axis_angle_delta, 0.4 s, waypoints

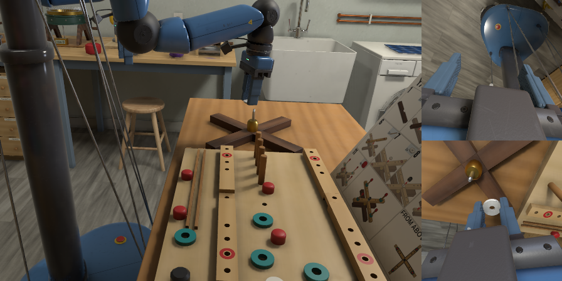R 425 -216 137, -8 4 -100, -5 -100 -3, 27. L 164 205 176, 0 0 -100, 0 -100 0, 94. Base. Camera -48 -1035 438, 36 83 -42, 92 -39 3

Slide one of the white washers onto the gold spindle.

right position: 4.7 2.7 -0.2; rotation: -0.21 -0.55 0.81 8.8; gripper: 0.0
left position: 0.1 0.0 0.0; rotation: -0.59 0.81 -0.05 0.1
base: 0.0 0.0 0.0
